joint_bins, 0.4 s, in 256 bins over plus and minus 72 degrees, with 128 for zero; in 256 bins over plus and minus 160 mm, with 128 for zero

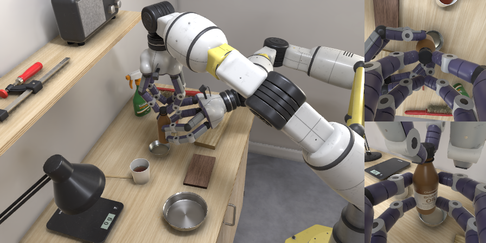R joints 96 9 -83 101 -152 56 -18, 803 275 136, 74 62 -25, 64 -77 0, 42, tips 29 -33 233, 29 35 233, -29 33 233, -29 -32 234. L joints 137 13 -131 53 -40 98 41, 816 250 230, 1 1 -100, 97 23 1, 21, tips 29 23 233, 29 -24 233, -29 -11 233, -29 8 234. Torso joints 407. Camera 298 1225 1017, 33 -71 -62, -92 -39 -4

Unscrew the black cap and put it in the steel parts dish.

128 128 128 128 128 128 128 35 128 128 128 128 128 128 128 128 128 128 128 128 128 124 117 121 136 127 193 8 128 128 128 128 128 128 128 128 128 128 128 128 128
